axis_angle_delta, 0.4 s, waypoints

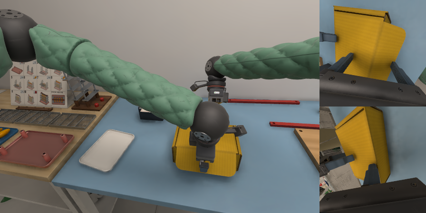R 831 -154 894, -58 -4 -81, 81 6 -58, 0. L 696 -132 877, 40 3 -92, -92 -6 -40, 108. Camera 304 -144 1310, 78 30 -55, 30 -95 -9

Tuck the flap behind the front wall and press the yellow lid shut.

right position: 0.0 0.0 -0.9; rotation: 0.11 -0.99 -0.07 0.6
left position: -3.2 -0.2 0.5; rotation: -0.23 0.97 -0.02 1.3; gripper: 10.8
